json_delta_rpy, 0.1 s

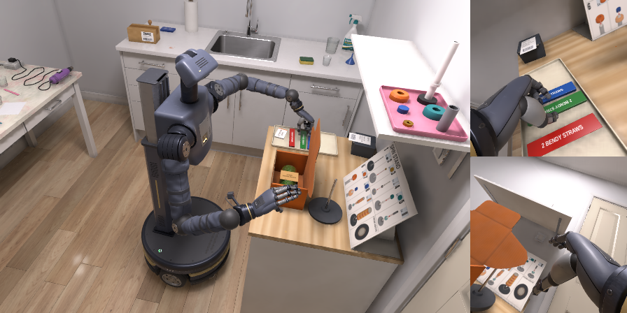R 532 -290 234, 80 49 -34, 29 18 94, 96, tips 15 -12 123, 21 106 124, 4 106 125, -13 107 122, -28 104 102. L 559 409 55, 2 -29 -96, -100 -8 0, 20, tips 15 -22 125, 15 -71 126, 6 -43 74, -10 -40 66, -21 -39 60. Base. Camera 509 -1111 1079, -17 75 -64, 96 26 6

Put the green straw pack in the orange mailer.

{"left": {"position": {"x": -0.7, "y": 0.3, "z": -7.7}}}
